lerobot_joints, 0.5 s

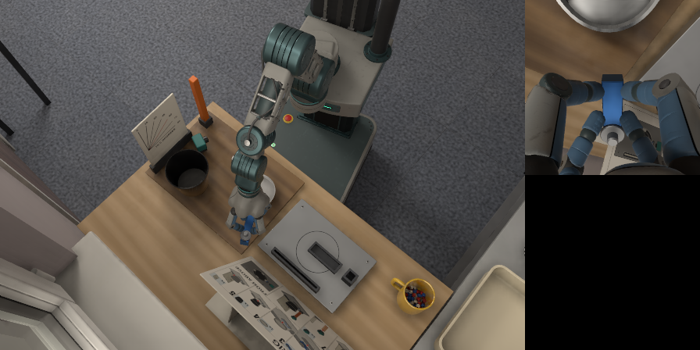R joints -16 18 19 119 -4 27 -61, 623 51 91, 25 5 -97, 47 87 17, 33, tips 0 -26 157, 26 0 157, 0 26 157, -26 0 157. Torso joints 587. Base. Camera 967 345 1405, -34 -23 -91, -46 89 -5
{"j1.pos": -16.0, "j2.pos": 18.0, "j3.pos": 19.3, "j4.pos": 119.2, "j5.pos": -3.6, "j6.pos": 26.8, "j7.pos": -60.6, "grip.pos": 20, "thumb_x.pos": 0.0, "thumb_y.pos": -25.7, "thumb_z.pos": 156.5, "index_x.pos": 26.0, "index_y.pos": 0.0, "index_z.pos": 157.1, "middle_x.pos": 0.0, "middle_y.pos": 26.1, "middle_z.pos": 156.6, "ring_x.pos": -26.0, "ring_y.pos": 0.0, "ring_z.pos": 156.7, "t1.pos": 587.5, "forward.pos": 0.0, "left.pos": 0.0, "turn_left.pos": 0.0}

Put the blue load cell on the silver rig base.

{"j1.pos": -23.4, "j2.pos": 21.1, "j3.pos": 16.4, "j4.pos": 123.6, "j5.pos": -3.4, "j6.pos": 22.1, "j7.pos": -35.0, "grip.pos": 11, "thumb_x.pos": 0.0, "thumb_y.pos": -7.7, "thumb_z.pos": 148.5, "index_x.pos": -3.4, "index_y.pos": 0.0, "index_z.pos": 140.8, "middle_x.pos": 1.0, "middle_y.pos": -1.9, "middle_z.pos": 141.6, "ring_x.pos": 2.0, "ring_y.pos": 0.0, "ring_z.pos": 141.5, "t1.pos": 587.5, "forward.pos": 0.2, "left.pos": 0.0, "turn_left.pos": 0.0}
